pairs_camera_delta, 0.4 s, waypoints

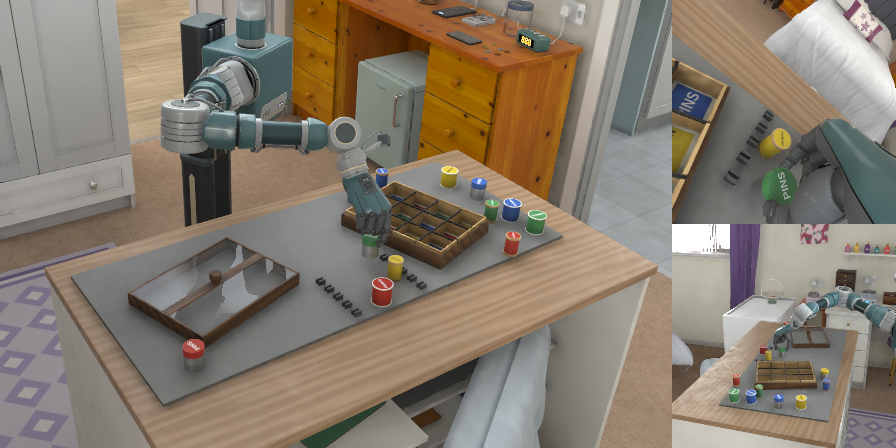R 77 26 1672, -5 85 52, 59 44 -67, 19, tips 15 23 124, 14 70 125, 6 43 64, -10 41 58, -22 40 52. Base. Camera 1913, 4 -85 -52

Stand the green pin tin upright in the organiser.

position x=+42 y=-54 z=+15 rotation rx=-0.3 ry=+6.6 rz=+4.0 grip=-15 thumb thumb_x=+1 thumb_y=+16 thumb_z=-3 index index_x=+2 index_y=-16 index_z=-4 middle middle_x=+0 middle_y=+1 middle_z=-1 ring ring_x=+0 ring_y=+1 ring_z=-1 little little_x=+0 little_y=+0 little_z=+0 | base forward=+0 left=+0 turn_left=+0.0
